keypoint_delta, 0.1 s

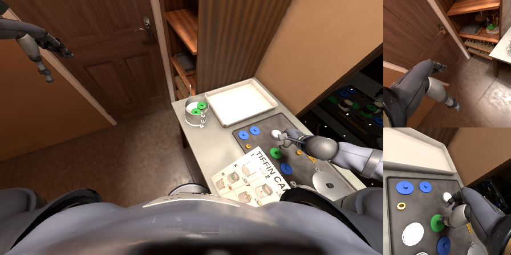R 426 568 248, 0 100 1, 36 -1 93, 15, tips 16 26 125, 15 68 125, 6 43 74, -10 40 66, -22 39 60. L -403 240 361, 0 100 0, 1 0 -100, 96, tips 15 12 123, 21 -106 124, 4 -106 125, -13 -107 122, -28 -104 102. Base. Camera 1482, 0 86 51, 100 0 0

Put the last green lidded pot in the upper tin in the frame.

R513526479497500494503500502t500500500i500500500m500500499r500500500l500500500 L500500501 B500500500
